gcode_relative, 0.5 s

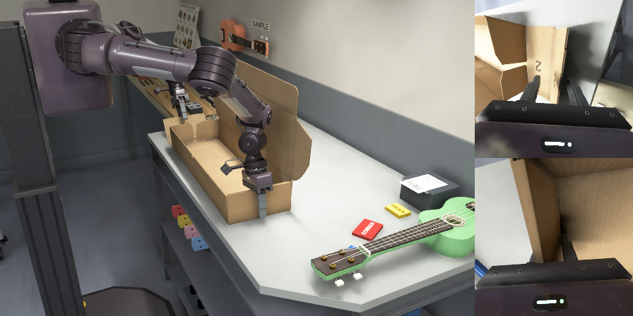R 465 -314 21, 0 -22 -97, 3 97 -22, 26. L 485 461 61, -2 -60 -80, 2 80 -61, 50. Base. Camera -23 -1274 683, 37 83 -41, 91 -41 -2

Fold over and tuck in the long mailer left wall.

T1 G91 G1 X0.0 Y0.0 Z0.0 A0.0 B0.0 C0.0 S23.7
T2 G91 G1 X-0.2 Y-2.3 Z-2.4 A-0.2 B-0.1 C-0.2 S0.0
